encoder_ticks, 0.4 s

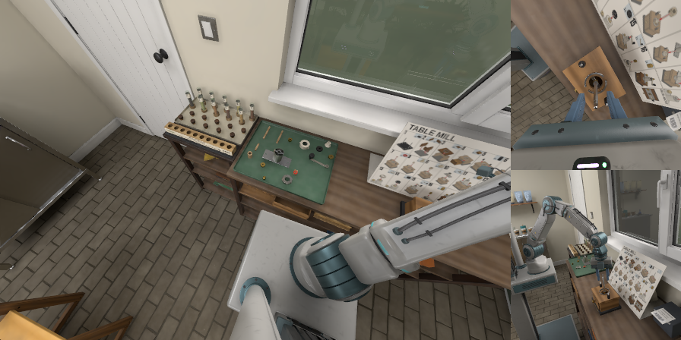R joints 45 37 -10 92 9 52 -118, 401 -434 180, 1 1 -100, 87 -50 0, 40. Torso joints 539. Base. Camera -14 173 754, 47 18 -87, 35 -94 0
2558,2466,1931,3100,2145,2636,701,40,539,0,0,2048

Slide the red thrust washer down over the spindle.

2543,2420,1927,3103,2135,2678,724,40,539,0,0,2048
